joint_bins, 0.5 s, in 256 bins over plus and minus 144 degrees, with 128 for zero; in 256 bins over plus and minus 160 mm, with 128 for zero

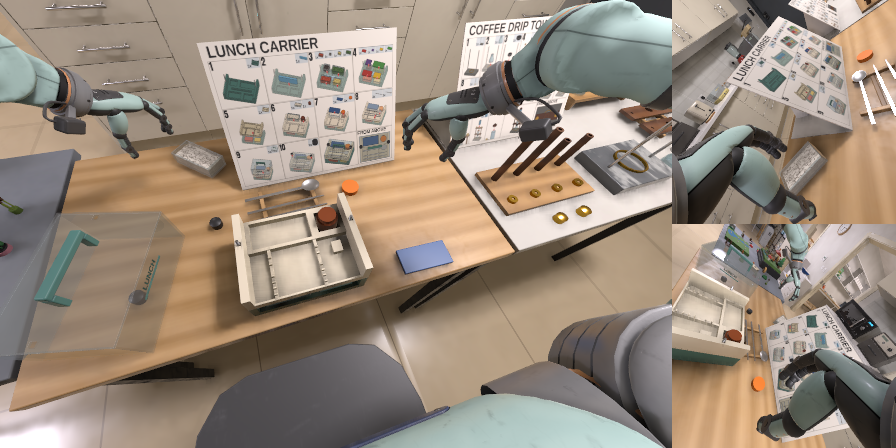R joints 100 107 -85 125 126 -53 1, 442 -283 216, 1 0 -100, 67 74 0, 49, tips 12 8 104, 18 70 105, 3 70 105. L joints 108 64 -103 82 130 -41 -4, 638 194 158, 1 0 -100, -72 69 -1, 66, tips 13 0 105, 18 -79 105, 4 -79 105. Torso joints 172. Base. Camera 172 -22 512, 48 -19 -86, -28 -96 6

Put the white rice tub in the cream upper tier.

128 128 128 128 128 128 128 157 128 128 128 128 128 128 128 128 128 128 128 128 129 128 128 128 210 128 128 128 128 128 128 128 128 128 128 128 128 128
